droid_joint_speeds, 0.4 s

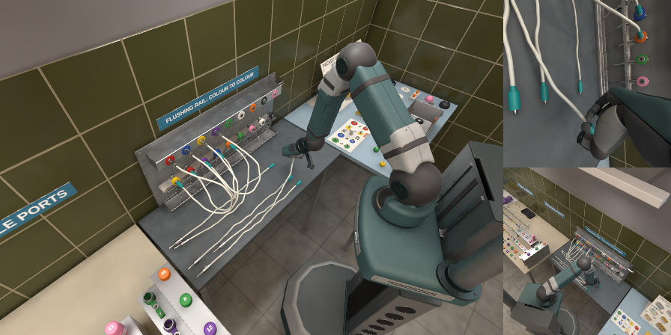R joints 47 53 121 -31 -56, 382 -368 75, -21 -51 -84, 98 -6 -21, 0, tips 18 38 106, 19 54 108, 7 45 62. Torso joints 790. Base. Camera 335 516 983, 18 -63 -75, -96 -28 1

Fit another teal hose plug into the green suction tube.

[-0.23, -0.15, -0.21, 0.62, -0.43, 1.00, 0.000, 0.000, 0.000, 0.000, 0.000, 0.000, 0.000, 0.000, 0.000, 0.000, 0.000, 0.000, 0.000]
